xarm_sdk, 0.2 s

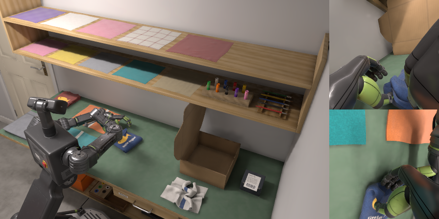R 465 84 57, 4 -73 -68, 62 56 -56, 40, tips 15 19 124, 21 74 126, 4 74 125, -13 75 122, -27 77 109. L 598 93 55, 4 -73 -68, -67 49 -56, 41, tips 15 -19 124, 21 -75 125, 4 -74 125, -13 -75 122, -28 -76 109. Base. Camera -408 -1224 1384, 60 55 -58, 68 -73 0
right.set_servo_cartesian([465.1, 84.1, 56.7, -140.9, 28.3, 153.2])
right.set_gripper_position(355)
right.move_thumb(15.3, 19.1, 124.2)
right.move_index(21.0, 74.2, 125.6)
right.move_middle(3.7, 74.2, 125.4)
right.move_ring(-12.7, 74.5, 121.9)
right.move_little(-27.3, 76.7, 109.1)
left.set_servo_cartesian([597.6, 92.7, 55.5, -140.8, -27.9, -147.3])
left.set_gripper_position(360)
left.move_thumb(15.0, -18.8, 124.0)
left.move_index(21.1, -74.5, 125.3)
left.move_middle(4.2, -74.4, 125.3)
left.move_ring(-12.8, -74.8, 121.8)
left.move_little(-27.8, -76.4, 109.1)
base.move(0.0, 0.0, 0.0)

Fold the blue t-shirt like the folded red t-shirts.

right.set_servo_cartesian([463.7, 90.5, 60.2, -142.4, 27.5, 152.5])
right.set_gripper_position(358)
right.move_thumb(15.4, 18.6, 124.6)
right.move_index(21.0, 74.1, 125.6)
right.move_middle(3.7, 74.8, 125.0)
right.move_ring(-12.7, 74.7, 121.9)
right.move_little(-27.9, 76.0, 109.6)
left.set_servo_cartesian([598.5, 99.4, 59.8, -142.2, -27.1, -146.6])
left.set_gripper_position(358)
left.move_thumb(14.7, -18.3, 124.0)
left.move_index(21.1, -75.2, 125.6)
left.move_middle(4.3, -74.9, 124.9)
left.move_ring(-12.7, -75.1, 122.1)
left.move_little(-27.5, -75.8, 109.8)
